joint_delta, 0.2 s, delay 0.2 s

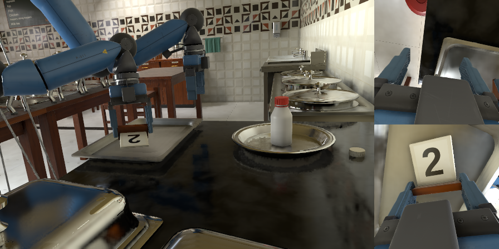R joints -49 21 83 -12 -108 107, 420 108 45, 10 -18 -98, -87 -49 0, 81. L joints 16 22 93 0 -115 -16, 538 344 103, 0 0 -100, 0 -100 0, 94. Torso joints 682. Camera 794 -576 259, -30 92 -26, 96 29 -7

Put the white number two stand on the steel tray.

R502495497505518508490
